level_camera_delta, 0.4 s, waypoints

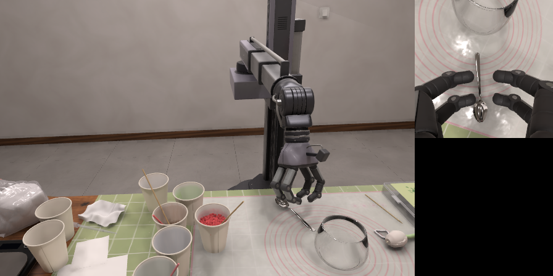R 203 449 578, 0 93 -38, -88 -18 -44, 24, tips 18 -20 131, 18 20 130, -18 20 130, -18 -20 130. Camera 501, -2 41 91, 100 5 0

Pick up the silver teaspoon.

R500518500499500500499t500500500i500500500m500500500r500500500
